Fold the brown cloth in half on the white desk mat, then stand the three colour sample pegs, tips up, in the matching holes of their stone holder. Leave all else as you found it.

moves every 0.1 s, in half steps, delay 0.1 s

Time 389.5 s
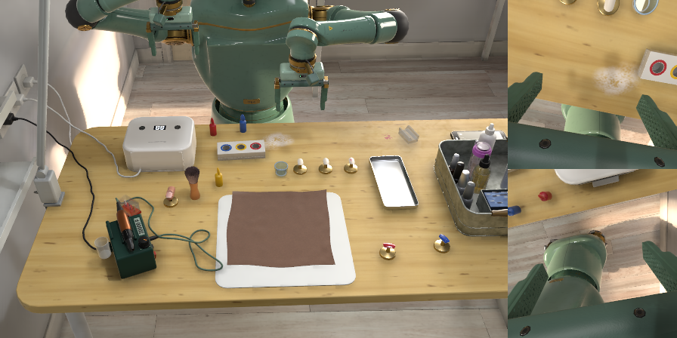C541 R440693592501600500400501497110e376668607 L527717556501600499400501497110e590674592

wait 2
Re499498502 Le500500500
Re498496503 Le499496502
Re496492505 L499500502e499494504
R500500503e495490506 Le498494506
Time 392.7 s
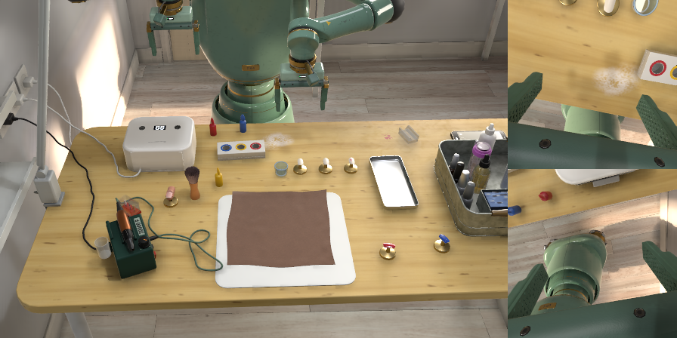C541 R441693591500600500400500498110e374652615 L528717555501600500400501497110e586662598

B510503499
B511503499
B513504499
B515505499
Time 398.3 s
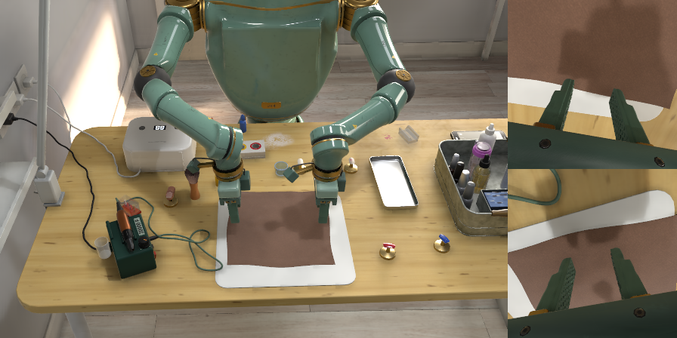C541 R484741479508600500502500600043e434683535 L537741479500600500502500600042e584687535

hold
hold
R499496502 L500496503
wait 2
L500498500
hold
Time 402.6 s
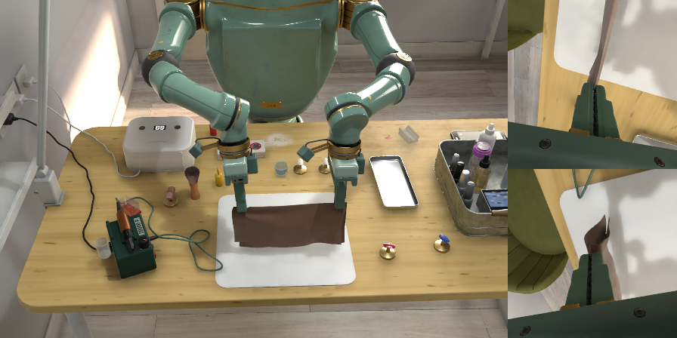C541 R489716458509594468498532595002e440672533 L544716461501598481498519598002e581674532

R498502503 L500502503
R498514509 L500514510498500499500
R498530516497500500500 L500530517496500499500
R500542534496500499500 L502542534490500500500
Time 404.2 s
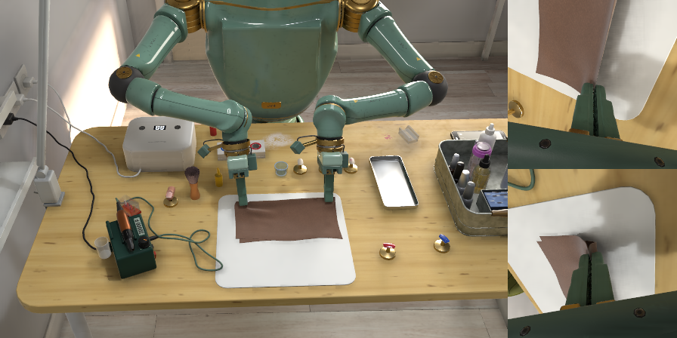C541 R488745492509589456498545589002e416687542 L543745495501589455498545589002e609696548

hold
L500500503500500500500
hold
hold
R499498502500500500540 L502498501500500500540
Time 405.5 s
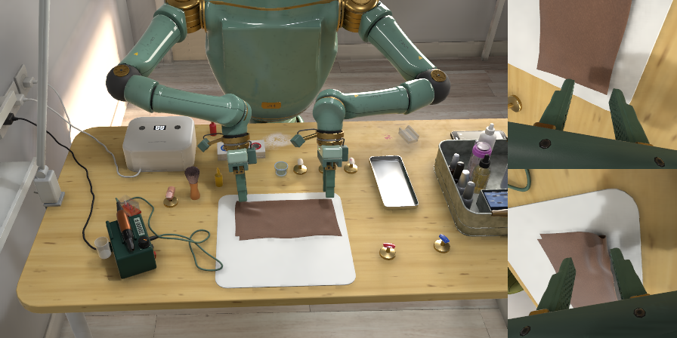C541 R488739496509589456498544590042e414683542 L544739499501590456498544590042e612693548

R487400531521490505500 L562428561523500499500
R477408538530486510500 L583446573530500500500
R459438556536482512500 L595458580537500500500
R441474573538480513500 L600460583540498500500
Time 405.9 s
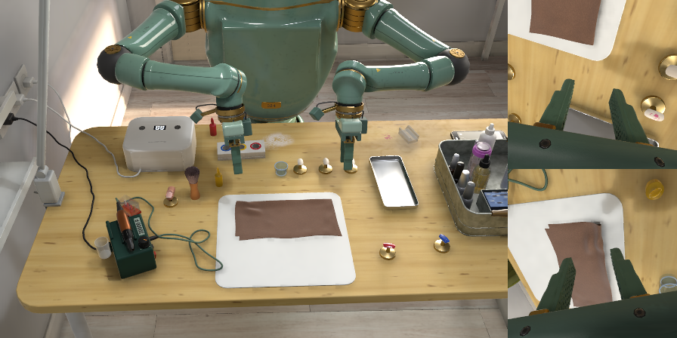C541 R483721504508596474487527596042e410669543 L559727513501596473498527596042e625681556

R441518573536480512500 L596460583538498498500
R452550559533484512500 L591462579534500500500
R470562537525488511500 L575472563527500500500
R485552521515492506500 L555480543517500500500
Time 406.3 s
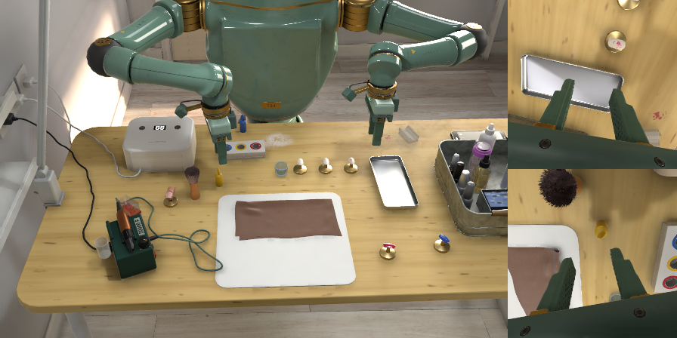C541 R473729516502600496474504597042e405670546 L578719529500600496497504600042e637673572

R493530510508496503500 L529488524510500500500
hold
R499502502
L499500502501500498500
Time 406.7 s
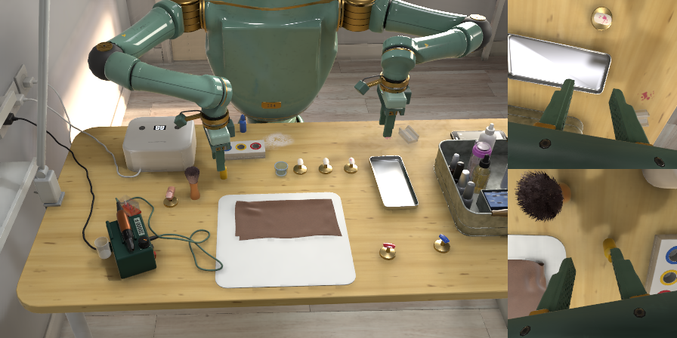C541 R472733517500600500473500596042e405672545 L581718532500600500498500600042e639672575

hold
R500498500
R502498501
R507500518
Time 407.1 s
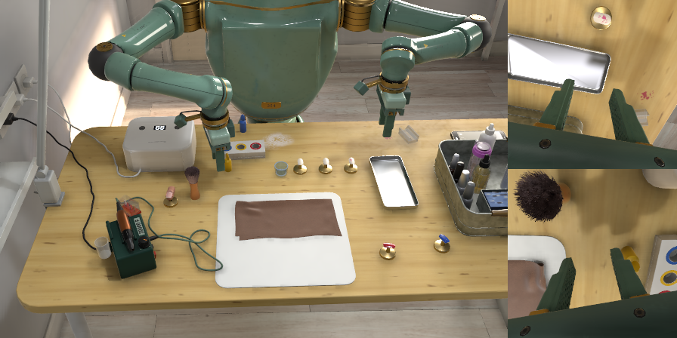C541 R472733517500600500473500596042e406672545 L581718532500600500498500600042e639672575

R514502538
R523504557
R527510565
R520526550
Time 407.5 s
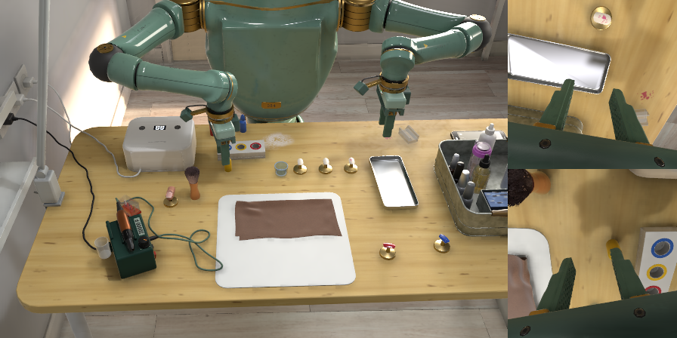C541 R476734527500600499473501596042e406674545 L581718532500600500498500600042e639672575

R508544526
R502552507
R502546501
R502530501
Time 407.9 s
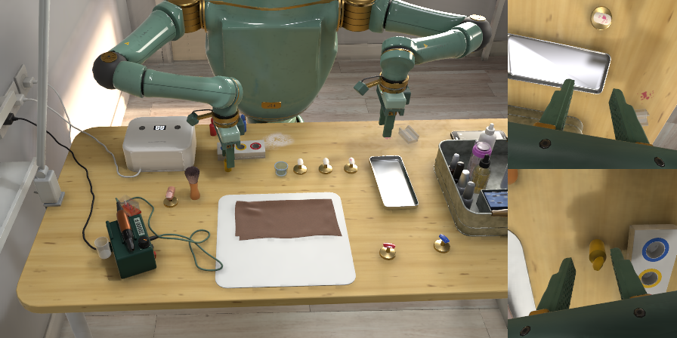C541 R478744530500600500473500596042e407679545 L581718532500600500498500600042e639672575

hold
hold
hold
R499498502500500500460
R499498502500500500460
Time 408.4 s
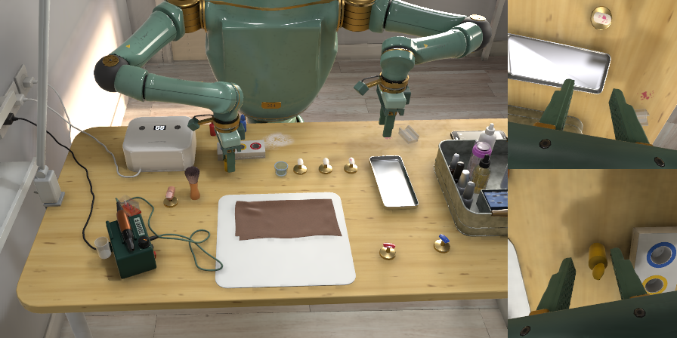C541 R478745530500600500473500596042e407680545 L581718532500600500498500600042e639672575

R499498502500500500464
R500500500
R500492500
R502474501
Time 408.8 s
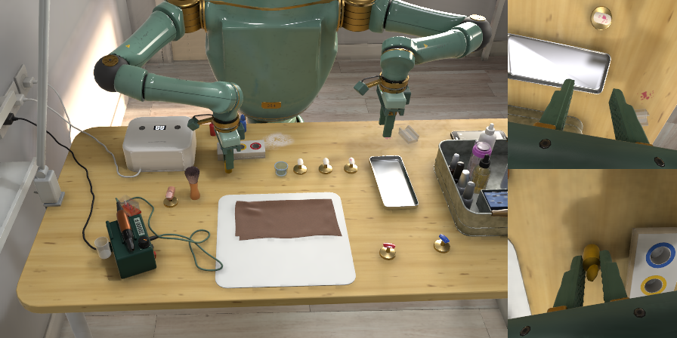C541 R478745530500600500473500596019e407680545 L581718532500600500498500600042e639672575

R501448506e498478499
R505422514e500466497
R510416530
R523436554502500501500
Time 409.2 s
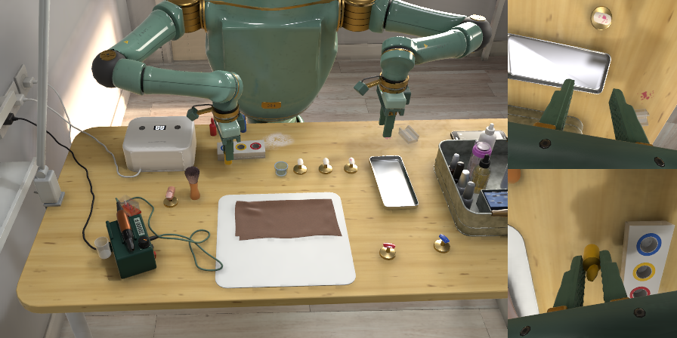C541 R478733532500600499473501596019e407673545 L581718532500600500498500600042e639672575

R528470573
R532506581
R528532573
R517542547
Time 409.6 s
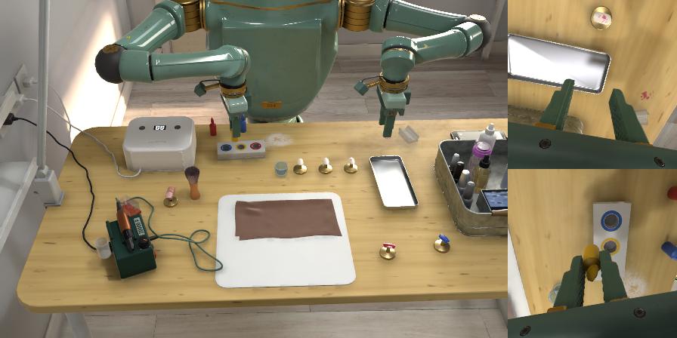C541 R484729546500600500473500596019e413675541 L581718532500600500497500600042e639672575

R509534524
R503518510
hold
R500500500
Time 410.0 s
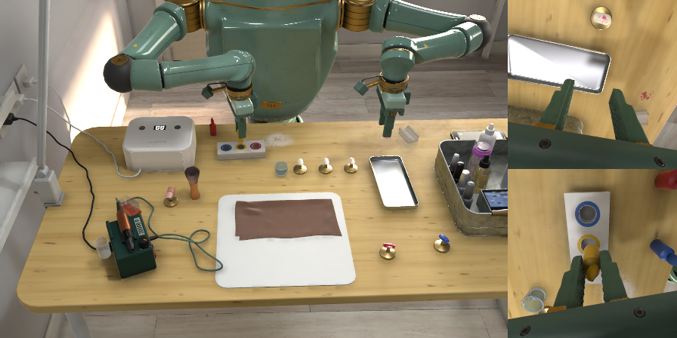C541 R486735551500600500473500596019e415678541 L581718532500600500498500600042e639672575

hold
hold
R501502496
R499506492
R500512493
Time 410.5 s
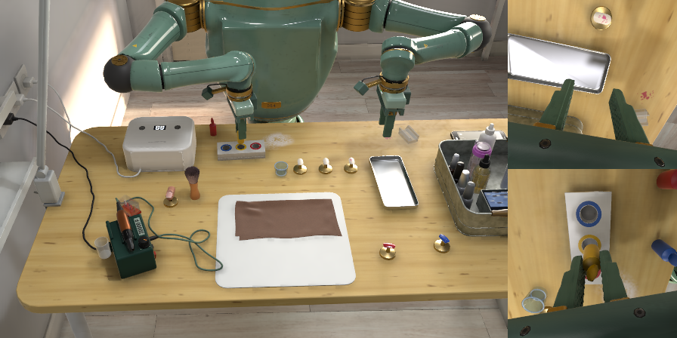C541 R486736550500600500473500596019e414678541 L581718532500600500498500600042e639672575

R500516497
R499518502
R499520502
R502520501
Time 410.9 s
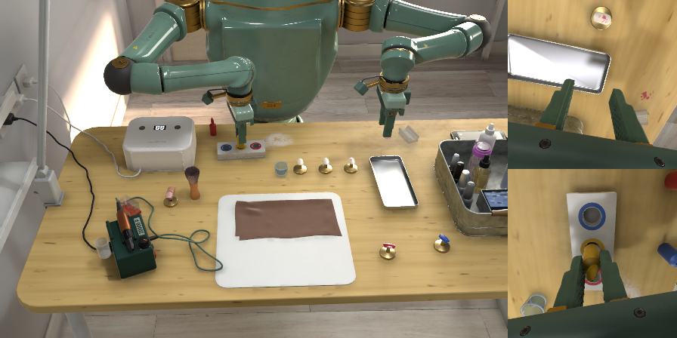C541 R486740550500600500473500596019e414681541 L581718532500600500498500600042e639672575

R502520501
R500518500
R499514502
R499508502
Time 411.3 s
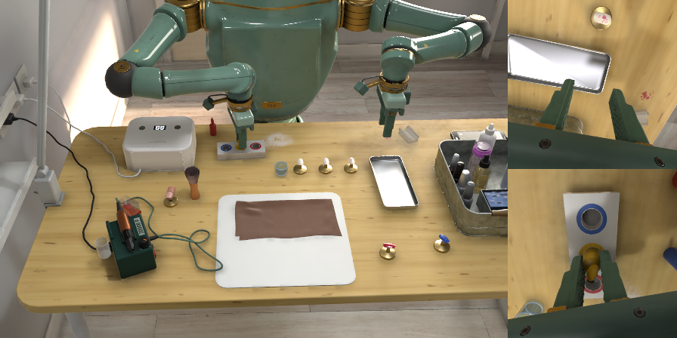C541 R486743550500600500473500596019e415683542 L581718532500600500498500600042e639672575

hold
hold
R500506500500500500524 L500500500
hold
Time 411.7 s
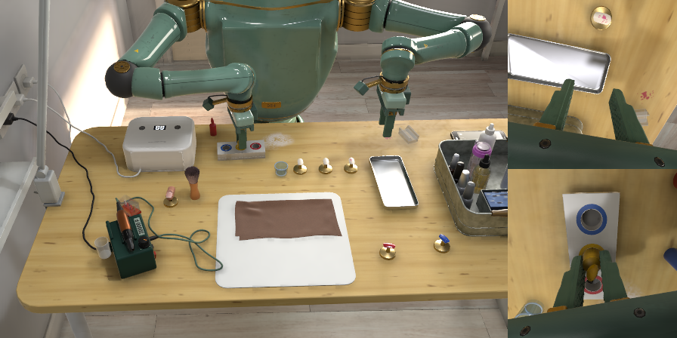C541 R486744550500600500473500596034e415683542 L581718532500600500498500600042e639672575

hold
hold
R500494503
R499484502
R500472500
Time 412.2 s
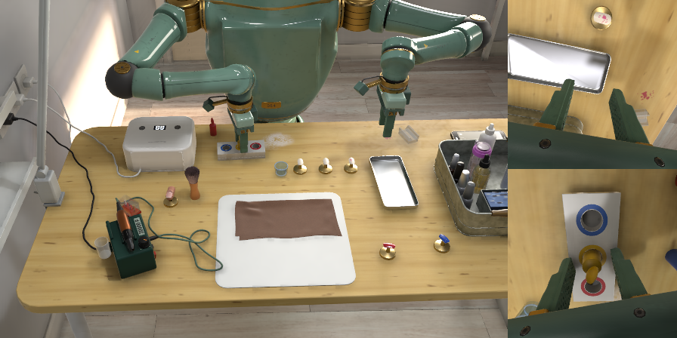C541 R486744550500600500473500596043e415682542 L581718532500600500498500600042e639672575

R500454500
R499444502
R499450502
R499464502
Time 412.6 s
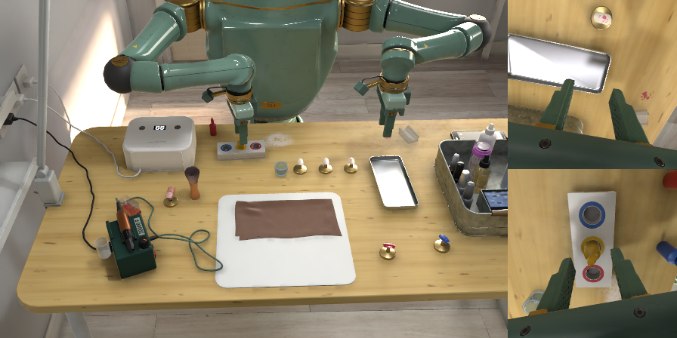C541 R486734550500600500473500596043e414676541 L581718532500600500498500600042e639672575

R500480500
hold
hold
hold
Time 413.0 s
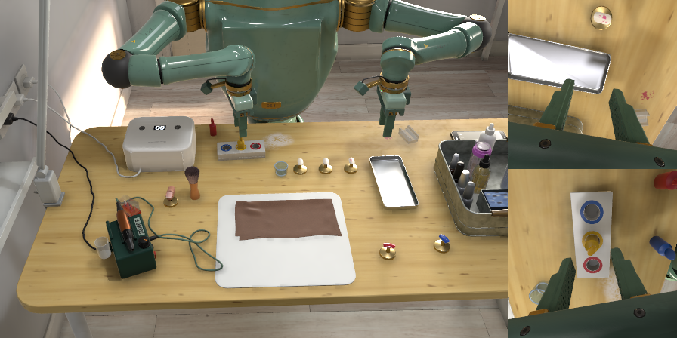C541 R486731550500600500473500596043e414675541 L581718532500600500498500600042e639672575

hold
hold
R502500501
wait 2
R499500502
hold
B500500499
B495500489
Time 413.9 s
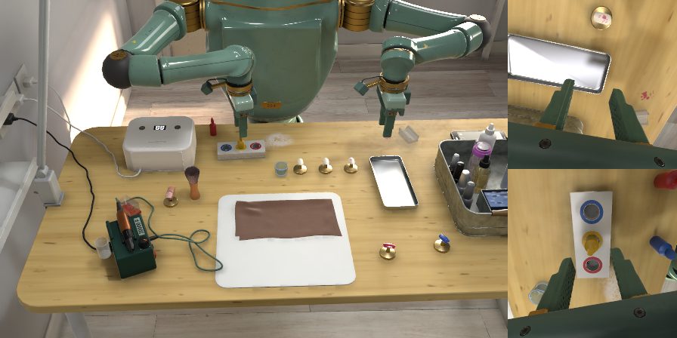C541 R486731550500600500473500596043e414675541 L581718532500600500498500600042e639672575

B487499473
B479499455
B474499444
B473500441
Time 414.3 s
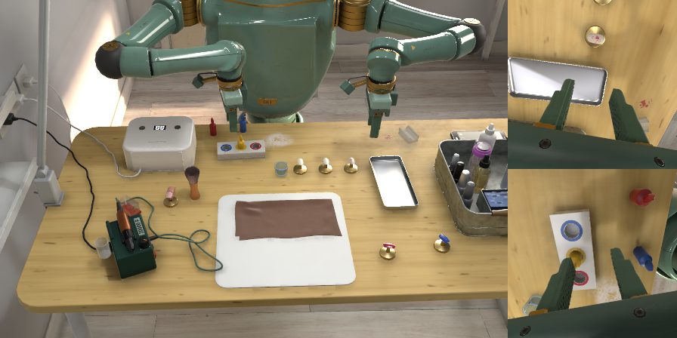C541 R476731561500600500484500599043e404675560 L568718532500600500509500600042e631672568

B475500446
B481499459
B489499477
hold
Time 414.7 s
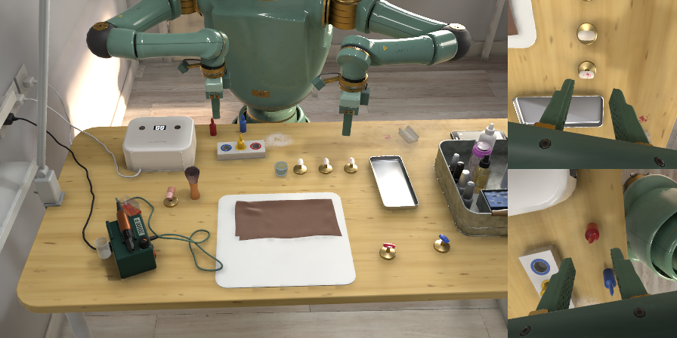C541 R467731573500600500496500600043e395675581 L555718534501600500521500598042e621672562

hold
hold
hold
hold
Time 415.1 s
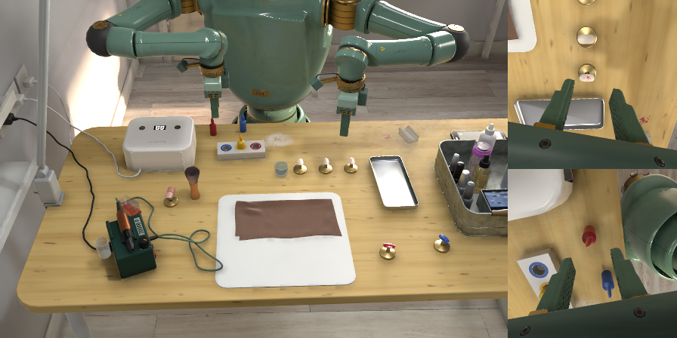C541 R467731573500600500496500600043e395675581 L555718534501600500521500598042e621672562

hold
R492506497
R486512492
R489510495
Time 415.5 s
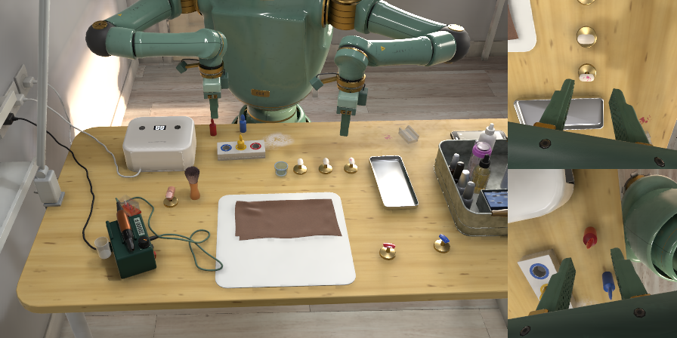C541 R465732572500600500496500600043e394675582 L555718534500600500521500598042e621672562

R496504499
hold
hold
R502514501
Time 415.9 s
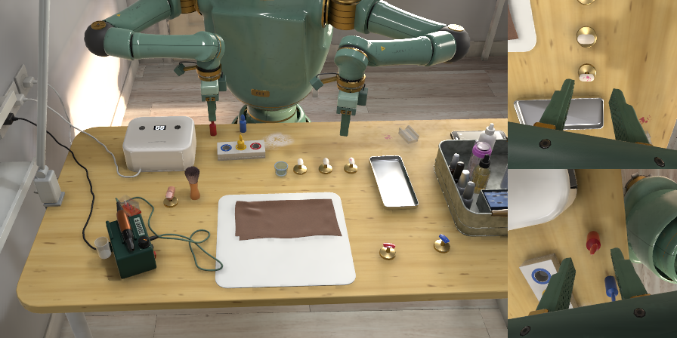C541 R465733572500600500496500600043e393676583 L555718534500600500521500598042e621672562

R503530500
R503542500
R500544500
R500540500
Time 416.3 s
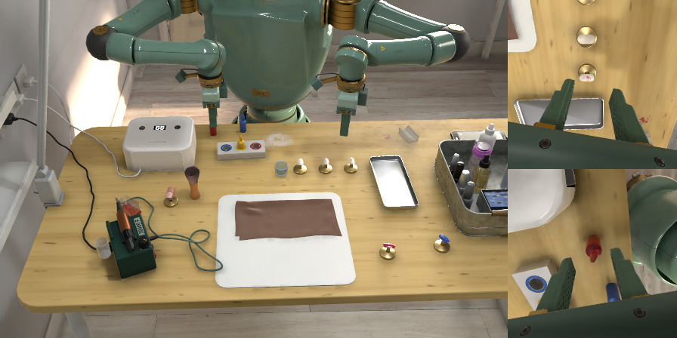C541 R465741572500600500496500600043e394680583 L555718534500600500521500598042e621672562

R499534502
R502520501
hold
hold
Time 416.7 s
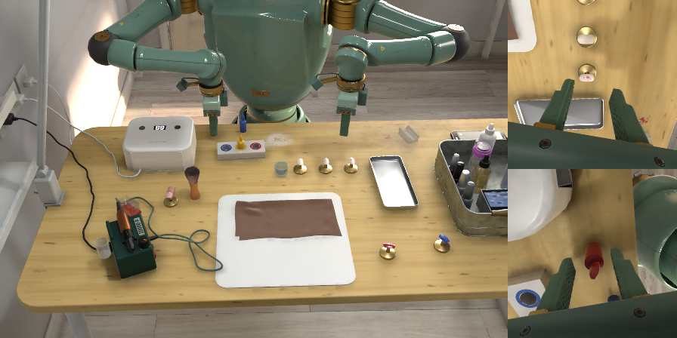C541 R465746572500600500496500600043e394683583 L555718534500600500521500598042e621672562

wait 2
R500498500500500500460
R499498502500500500460
R499498502500500500473
hold
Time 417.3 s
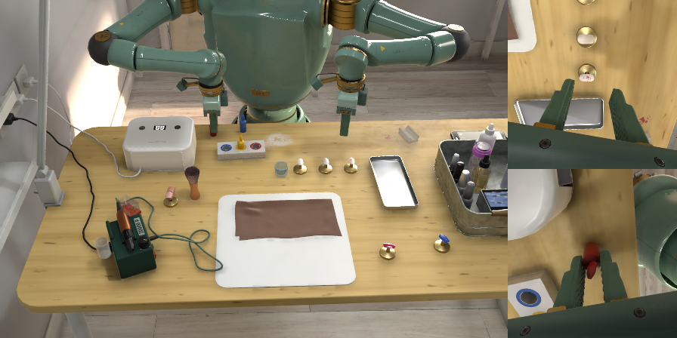C541 R465745572500600500496500600018e394683583 L555718534500600500521500598042e621672562

R500496500
R503478500
R504456498
R515428493
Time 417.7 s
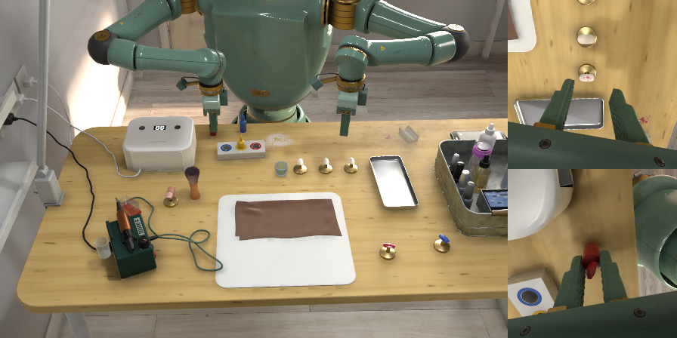C541 R465742571500600500496500600018e394680583 L555718534501600500521500598042e621672562

R530414490
R557430500
R580458509
R595480506
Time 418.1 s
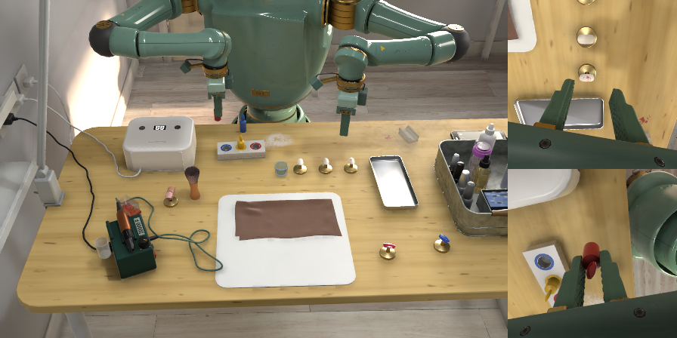C541 R474728571500600500496500600018e404673575 L555718534501600500521500598042e621672562

R596494491
R576500454e573506469
R550502418e550502482
R531514404
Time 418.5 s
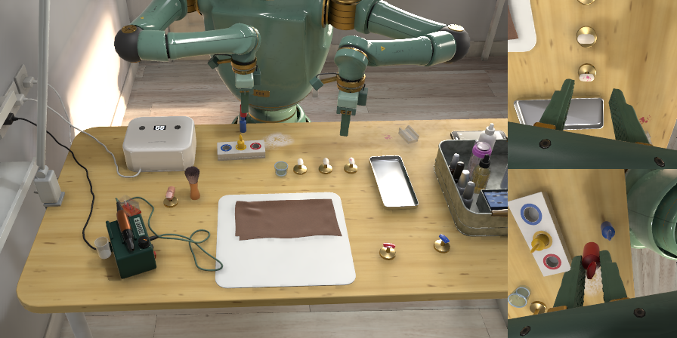C541 R492726565499600501496499600018e421673567 L555718534501600500521500598042e621672562

R522530412
R517542443
R511542468
R505528489
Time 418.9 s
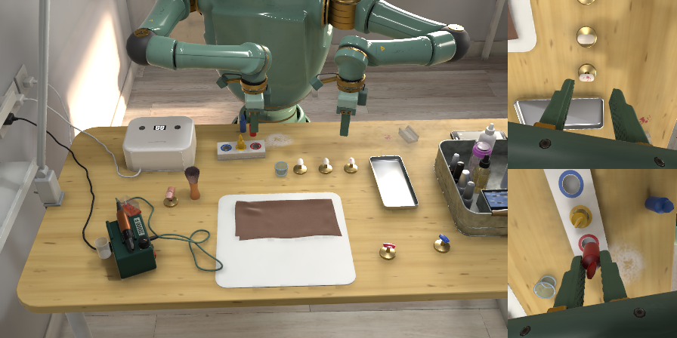C541 R496733550500600501496499600018e426676566 L555718534501600500521500598042e621672562

hold
hold
hold
hold
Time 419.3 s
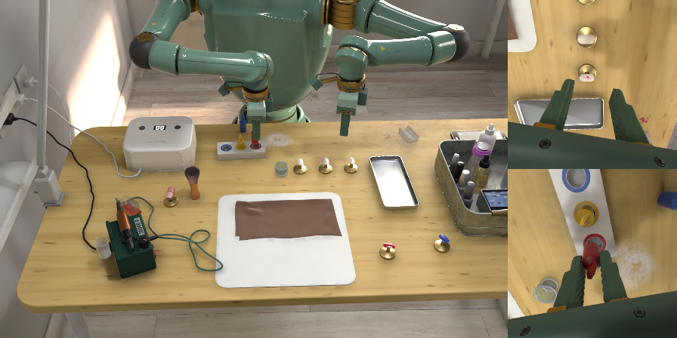C541 R497735549500600500496500600018e426676566 L555718534500600500521500598042e621672562

hold
R497498500
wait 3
R504502505
R504506508
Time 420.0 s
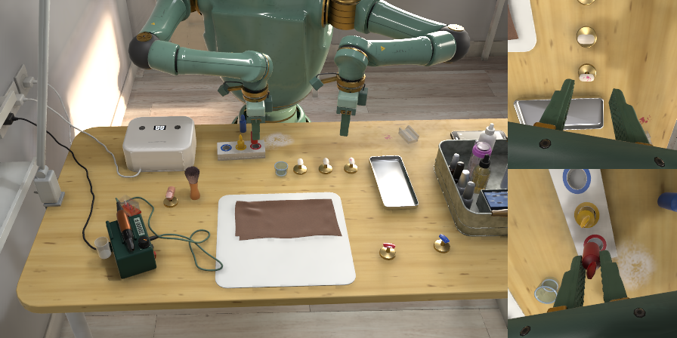C541 R496735550500600500496500600018e426676566 L555718534500600500521500598042e621672562

R502514507
R502518504
R500520503
R499520502
